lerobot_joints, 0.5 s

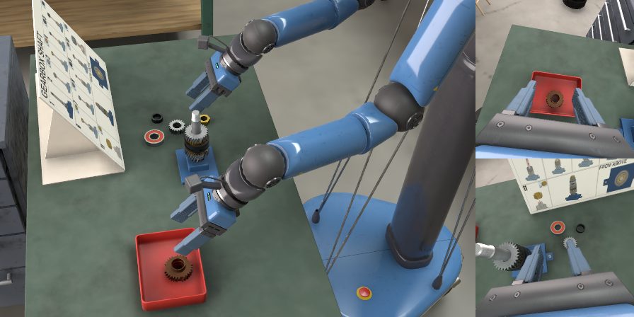R joints -28 5 92 -21 -61 -147, 572 -34 127, 67 0 -74, 0 -100 0, 45. L joints 21 17 81 18 -60 153, 663 371 157, 67 -4 -74, -6 -100 0, 68. Torso joints 845. Base. Camera 740 1129 1155, -16 -67 -72, -98 21 3
{"right_j1.pos": -28.0, "right_j2.pos": 4.9, "right_j3.pos": 92.2, "right_j4.pos": -21.3, "right_j5.pos": -60.5, "right_j6.pos": -147.3, "right_grip.pos": 48, "left_j1.pos": 20.7, "left_j2.pos": 17.4, "left_j3.pos": 80.9, "left_j4.pos": 18.3, "left_j5.pos": -60.2, "left_j6.pos": 152.5, "left_grip.pos": 72, "t1.pos": 845.0, "forward.pos": 0.0, "left.pos": 0.0, "turn_left.pos": 0.0}

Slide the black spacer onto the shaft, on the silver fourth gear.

{"right_j1.pos": -17.6, "right_j2.pos": 11.6, "right_j3.pos": 75.6, "right_j4.pos": -19.8, "right_j5.pos": -49.1, "right_j6.pos": -149.8, "right_grip.pos": 48, "left_j1.pos": 20.7, "left_j2.pos": 17.5, "left_j3.pos": 80.8, "left_j4.pos": 18.3, "left_j5.pos": -60.1, "left_j6.pos": 152.5, "left_grip.pos": 72, "t1.pos": 845.0, "forward.pos": 0.0, "left.pos": 0.0, "turn_left.pos": 0.0}
